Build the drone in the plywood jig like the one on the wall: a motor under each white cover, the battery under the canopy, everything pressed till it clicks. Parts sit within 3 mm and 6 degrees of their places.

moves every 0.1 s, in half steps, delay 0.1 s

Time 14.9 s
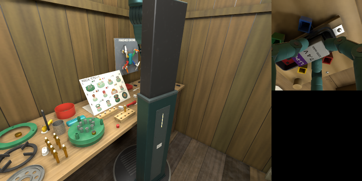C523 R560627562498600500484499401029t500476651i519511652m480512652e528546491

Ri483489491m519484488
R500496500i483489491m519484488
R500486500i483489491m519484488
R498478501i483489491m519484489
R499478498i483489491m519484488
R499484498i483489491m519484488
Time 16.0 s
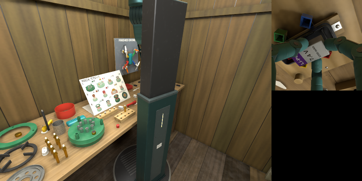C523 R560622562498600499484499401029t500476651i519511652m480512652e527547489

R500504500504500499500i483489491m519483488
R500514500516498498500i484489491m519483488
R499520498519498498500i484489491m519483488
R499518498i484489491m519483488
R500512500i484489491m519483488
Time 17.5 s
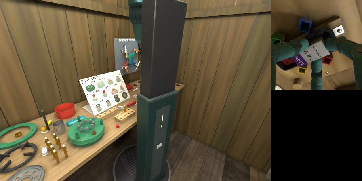C523 R560627562498600499485499401029t500476651i519511652m480512652e528546491

Rt499517493i484489492m518483488
Rt499517493i484489492m519482488
R500500500t499517493i484489492m519482488
R500492500t499517493i484489492m519482488
R498482501t499518492i485489492m518482488
R498476501t499519491i485489491m518482488
R500482500t499519491i485489491m518482488
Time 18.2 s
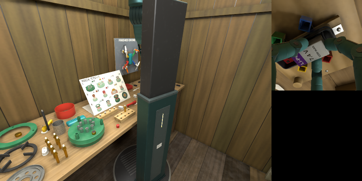C523 R560624562498600499485499401029t500476652i519511652m480511652e527547490

R502490499i485489492m518482488
Ri485490492m518482488
Ri485490492m518482488
Rt499519491i485490492m518482488
Rt499519491i485490492m518482488
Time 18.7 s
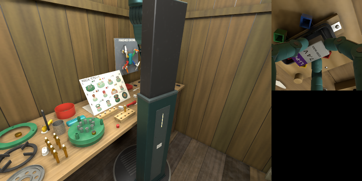C523 R560622562498600499484498401029t500476652i519511652m480512652e527547490

R498500501t499519491i485490492m518482488
R498510501512500498500t499519491i485490492m518482488
R497518500520500497500t499519491i485490492m518482488
R498518497515500496500t499518492i485490492m518482488
R500512500t499518491i486490492m518482487
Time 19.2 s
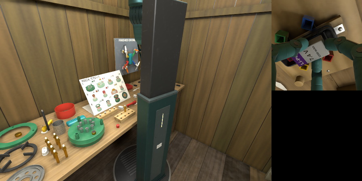C523 R560625563500600508485507401029t500476652i519511652m480512652e526549486

R500510500t499519491i486490492m518482488
R500506500t499519491i486490492m518482488
R499504496t499517492i486490492m517482488
R500502490t499517492i486490492m517482488
R498504491494500502500t499517492i486490492m517482488
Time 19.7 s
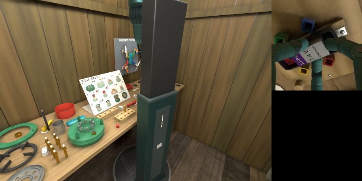C523 R560626562500600509485509402029t500476652i519511652m480511651e526549486

R498506497490500503500t499518492i486490492m517482489
R500506503487500503500t499518492i486490493m517482489
R499506506486500501500t499518492i486490493m516482489
Rt499518492i486490493m516482489
Rt499517493i486490493m517482489
